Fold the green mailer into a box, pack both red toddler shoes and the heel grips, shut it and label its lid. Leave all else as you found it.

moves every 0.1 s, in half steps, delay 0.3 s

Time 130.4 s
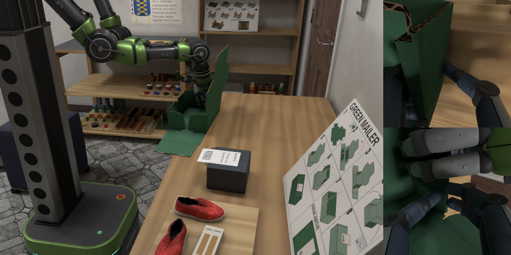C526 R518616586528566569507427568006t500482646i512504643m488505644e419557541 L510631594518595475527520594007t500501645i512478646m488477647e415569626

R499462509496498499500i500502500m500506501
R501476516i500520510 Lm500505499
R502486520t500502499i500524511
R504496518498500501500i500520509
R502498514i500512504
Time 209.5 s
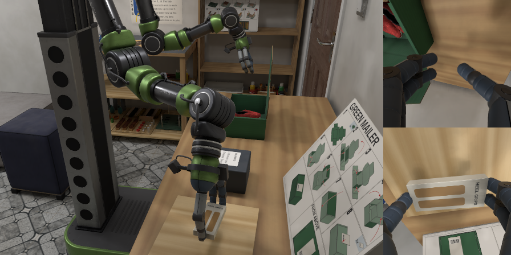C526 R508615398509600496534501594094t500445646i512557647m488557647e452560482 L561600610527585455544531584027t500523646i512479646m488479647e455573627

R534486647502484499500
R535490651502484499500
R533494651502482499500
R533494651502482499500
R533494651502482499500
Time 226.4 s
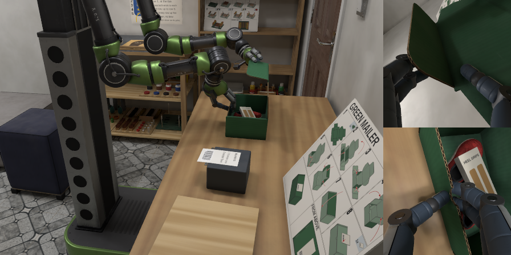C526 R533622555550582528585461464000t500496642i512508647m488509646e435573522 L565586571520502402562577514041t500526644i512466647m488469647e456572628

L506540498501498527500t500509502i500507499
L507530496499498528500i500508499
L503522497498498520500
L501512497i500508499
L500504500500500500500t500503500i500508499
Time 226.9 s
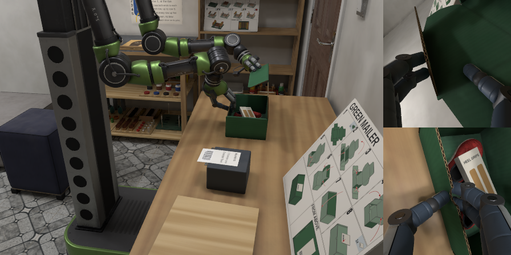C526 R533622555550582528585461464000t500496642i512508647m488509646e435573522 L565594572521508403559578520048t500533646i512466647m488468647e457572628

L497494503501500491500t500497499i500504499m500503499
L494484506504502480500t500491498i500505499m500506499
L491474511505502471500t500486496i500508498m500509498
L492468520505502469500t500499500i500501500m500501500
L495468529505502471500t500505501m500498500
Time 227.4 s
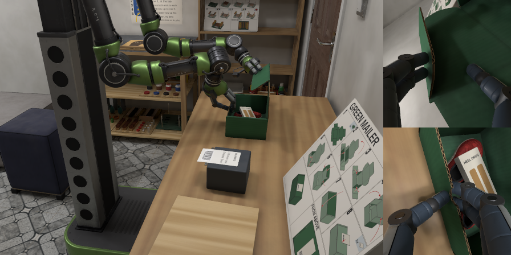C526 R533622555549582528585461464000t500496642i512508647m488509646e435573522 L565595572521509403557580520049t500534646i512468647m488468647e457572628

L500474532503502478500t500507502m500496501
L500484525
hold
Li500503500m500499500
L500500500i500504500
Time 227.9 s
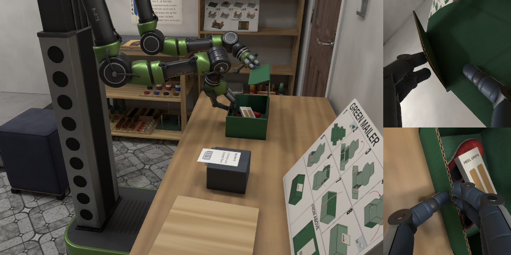C526 R533622555549582528585461464000t500496642i512508647m488509646e435573522 L564590576522508403570568521046t500532645i512467647m488470646e454573629

R500500500500500500500 Li500504499
Li500505499
hold
Li500506499
hold
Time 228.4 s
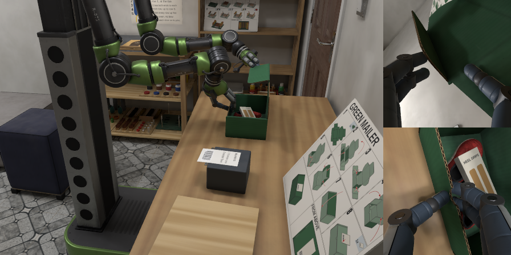C526 R533622555549582528585461464000t500495643i512508648m488509646e435573522 L565589577521508403571567521047t500532646i512467647m488469646e454573629

Ri500479489 Li500506499
R497508499 L499496511
R497518499498500501500 L502492525i500506499
R497520499 L505488540
R497520499 L508486550
L509488547
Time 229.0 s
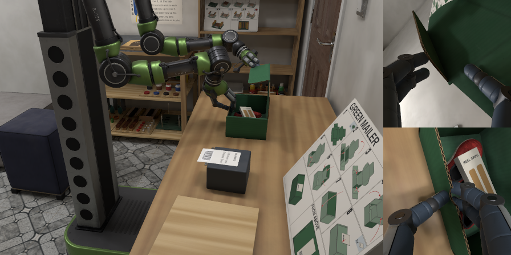C526 R533622555550582528585461464000t500495643i512508648m488509646e435573522 L564589578521508403571567521046t500532646i512469647m488469646e454573629

L509490539i500499500
L506494525i500497500
Li500496501
L502498506
hold
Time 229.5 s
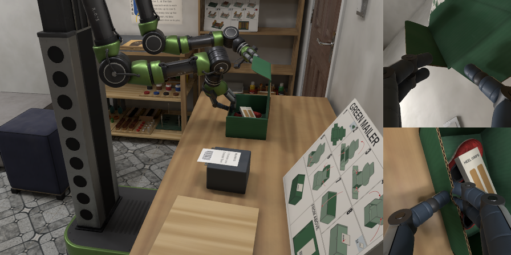C526 R533622555550582528585461465000t500496642i512509647m488509646e435573522 L566587587522508403571567521044t500532646i512472646m488469646e456572630

L500498500502500499500
hold
hold
L508500516t500498500i500502500m500501500
L516502535t500490500i500511500m500510500
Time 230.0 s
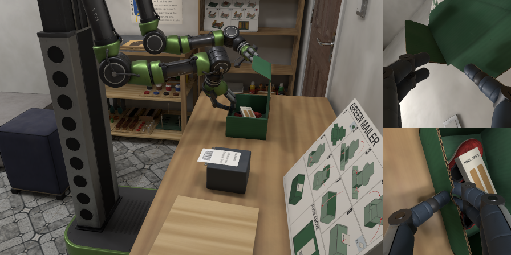C526 R533622555550582528585460465000t500496642i512509647m488509646e435573522 L566586587521508403571567521045t500532646i512469647m488469646e456572630

L530504560501500504500t500488500i500512500m500512500
L537508574501498510500t500488500i500513500m500512500
L539512567505494522500t500495500i500506500m500507500
L535516549508492531500t500495500i500505500m500505500
L530520528511490541500t500499500i500502500m500501500
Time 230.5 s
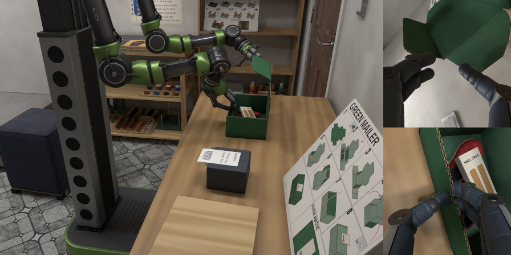C526 R533622555550582528585460465000t500496642i512509647m488509646e435573522 L570587594521509403570568522024t500521646i512480647m488479647e460572632

L525524513513488546500t500492498i500506498m500505499
L523524507514486550500t500498500i500502500m500503500
L525524505514486550500t500494498i500505498m500505499
L525524505512486551500t500502501i500499501m500500501
L525524505512486551500
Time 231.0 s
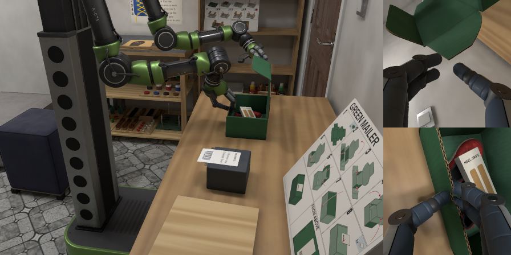C526 R533622555550582528585460465000t500496642i512509647m488509646e435573522 L575591601524520405550581530011t500514645i512487646m488485646e468569634

L524524503512486551500i500498501
L524524503514486550500
L524524503514488550500
L525524505514488550500
L525524505514488550500
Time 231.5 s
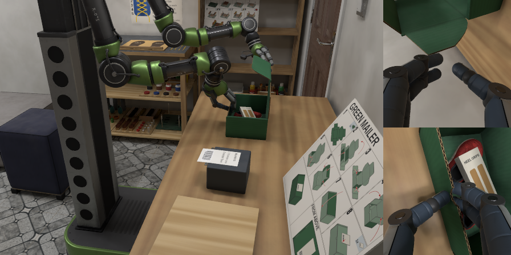C526 R533622555550582528585460465000t500496642i512509647m488509646e435573522 L580596602523536409518590540013t500516646i512486647m488485647e479565634

L524524503514486550500
L524524503515486552500
L523524501514486550500
L519522494513488546500
L510520480511490539500
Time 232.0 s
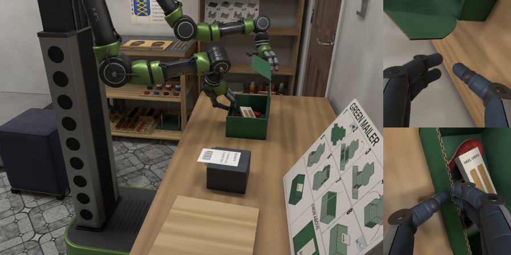C526 R533622555550582528585460465000t500496642i512509647m488509646e435573522 L585601603517550415485587548013t500516646i512486647m488485647e492557634

L496512457507494527500
L482508440
L468504435503498508500
L457502440
L445500461503500501500
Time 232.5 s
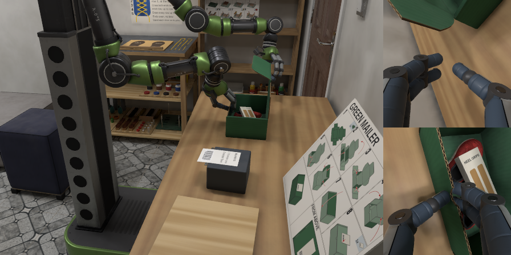C526 R533622555550582528585461465000t500496642i512509647m488509646e435573522 L586605599509558419462577551013t500516646i512486647m488485647e502550631

L436500479504500499500
L429502490506500498500
L425504491508500497500
L425504483509498497500
L429502471509496495500i500499500
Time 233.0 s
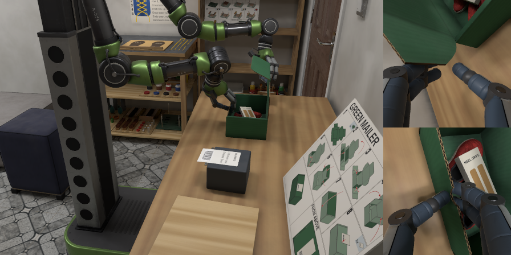C526 R533622555550582528585460465000t500496642i512509647m488509646e435573522 L576605591509560421461576553013t500516646i512486647m488485647e492558628

L439500457508492491500
L450496443506490487500
L460494435504486486500
L468490428501486485500i500499500
L477490425499484485500
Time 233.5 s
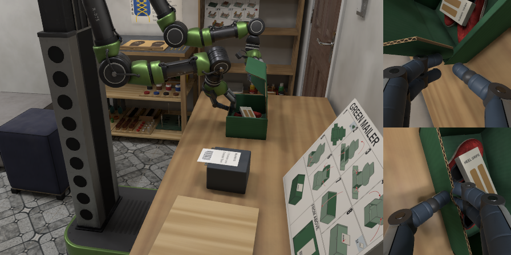C526 R533622555550582528585460465000t500496642i512509647m488509646e435573522 L564606586514564425462574556013t500516646i512486646m488485647e477566626

L485492423498484486500
L498494425498484486500i500497501
L510496429496486487500
L526498437496488487500i500499501m500499500
L539502447496490489500
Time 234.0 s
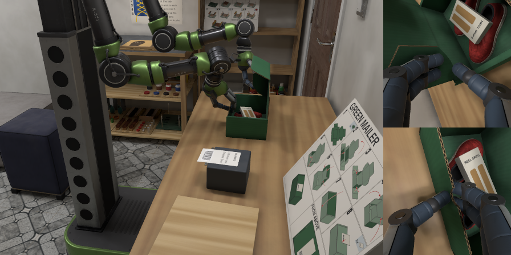C526 R533622555550582528585460465000t500496642i512509648m488510646e435573522 L560604573528562427464577552012t500516646i512486646m488487647e468569622

L542502461497492491500i500501500m500497501
L537502473m500496501
L525500486m500495501
hold
L497500503500500500500m500495502
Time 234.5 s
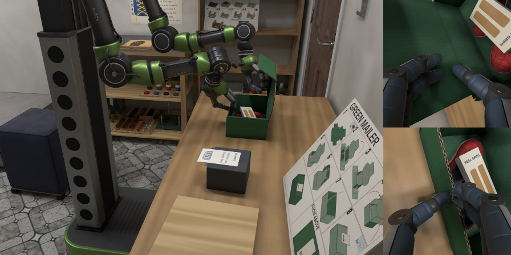C526 R533622555550582528585460465000t500497642i512509648m488510646e435573522 L567604563537559428466581548012t500516646i512485647m488488646e470568619

L484498509501502502500m500494502
L468498523502506506500
L457496537503508508500m500495502
L461498553504512511500
L473498566502514512500
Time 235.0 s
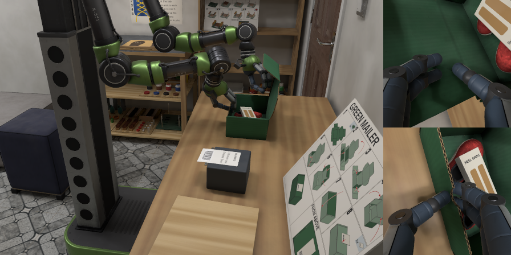C526 R533622555550582528585460465000t500496642i512509648m488510646e435573522 L566604564537559428466581549014t500516646i512485647m488485646e470568620

L488502571502514514500m500499500
L500504571502514514500m500500499
L508504563502512512500m500501500
L512504555502512512500m500502500
L514504548501512510500m500503500
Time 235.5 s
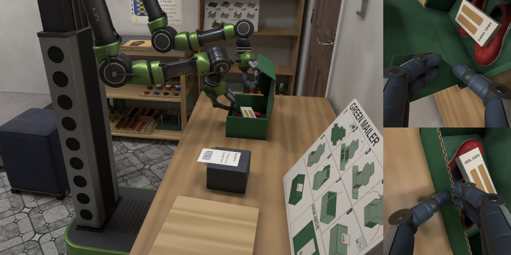C526 R533622555550582528585460465000t500497642i512509648m488510646e435573522 L561604575526562426464577553015t500516646i512485647m488482647e469569623

L514502544501512510500
L516500537501510508500m500502499
L514500531499508509500
L511500520
hold
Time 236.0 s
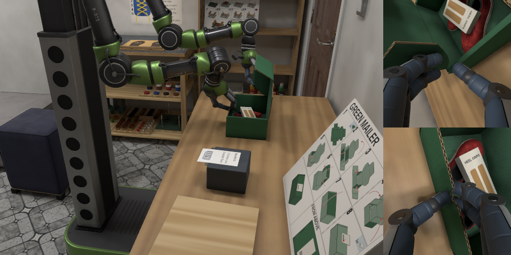C526 R533622555550582528585460465000t500497642i512509648m488510646e435573522 L564605585515564425463574556013t500516646i512485647m488485647e476566625

hold
hold
hold
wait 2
L502500499
hold
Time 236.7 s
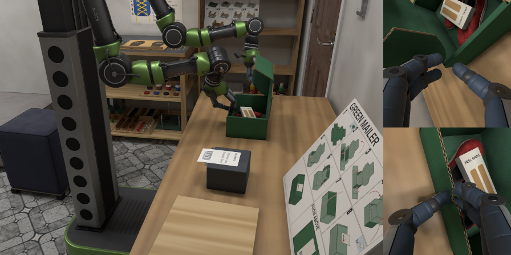C526 R533622555550582528585460465000t500497642i512509648m488510646e435573522 L565605587512564424462574556013t500516646i512485647m488486646e479565626

L502502499
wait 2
L499500498
hold
Rt500513493i500483492m500485493 L497500499t500504500i500496500m500495500
R497512499t500504498i500494498m500495498 L483500506t500506500i500494500m500493500
R497508499t500499500i500501500m500501500 L467500515t500506500i500494500
R499500498t500497501i500502500m500502500 L443500525500496500500
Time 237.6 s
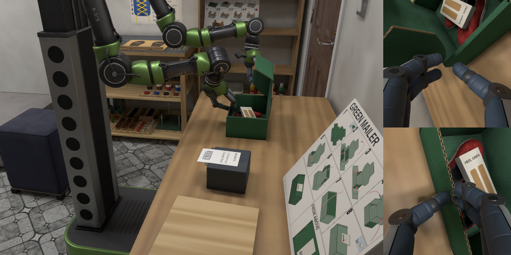C526 R533622555550582528585460465000t500497642i512509648m488510646e435573522 L565605587513564424463574556014t500517646i512485647m488485646e479565626

R499496498t500496501i500502500m500502500 L427498528501492502500
R500492500t500495501i500503500m500503500 L423498523499480503500
Rt500488502i500507499m500506500 L429498515499472504500
R498496501t500486503m500505500 L440500503497462505500
R497496499t500491503i500504499m500503500 L450502495498458507500
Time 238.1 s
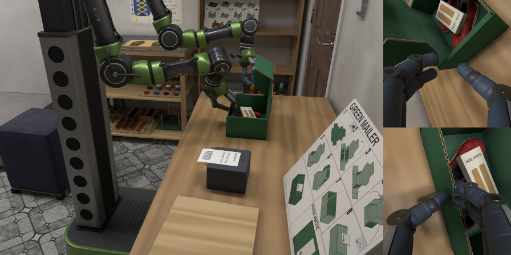C526 R533622554549583527585461465003t500493642i512513648m488513647e435573522 L556605591515564425460573555026t500522646i512479647m488479647e469569627

R496488499 L455502492497454511500
R489476499 L459502490498452513500
R483456499 L459500490496452514500
R475440494 L459500490497452516500
R467434471501502496500 L459500490497452516500
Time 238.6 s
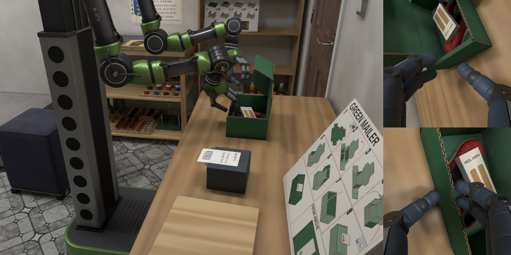C526 R533621554549583527585461465019t500481646i512518647m488518647e435573522 L547605591531565431443571541026t500522646i512479647m488479647e454573628

R462438441501504491500 L459500490497452518500
R462452409501504485500 L459502490496452520500
R466464389499502479500 L461502490496454520500
R481476386498492475500 L463500489497454522500
R502484392497480472500 L463500491497458522500
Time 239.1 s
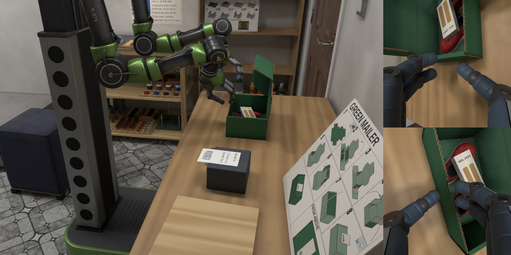C526 R528611550551581527584459464020t500481646i512518647m488518647e428574521 L540606590544567441427566521026t500522646i512479647m488479647e444574628

R524492401494468470500 L470500491498464520500
R537496408493462471500 L476502491499474515500
R545498412491456472500 L482502478499484511500
R546498411491454473500 L487504460499494511500
R547498413492452475500 L488508430500500513500
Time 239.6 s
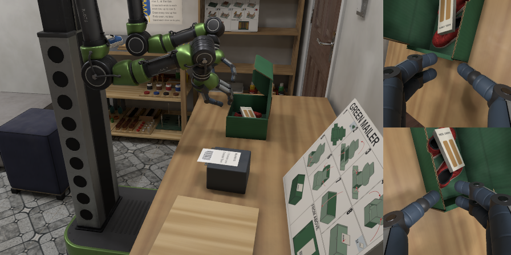C526 R528606528562571534579444474020t500481646i512518647m488518647e424574519 L534606588549573454416554496026t500522646i512479647m488479647e438574629

R547498413492450477500 L486512399501506515500
R547496413494450481500 L487516378504508518500
R549496412494450483500 L488522369506510519500
R549496412496448487500 L496530379506510517500
R550496414497448491500 L503538400505510515500
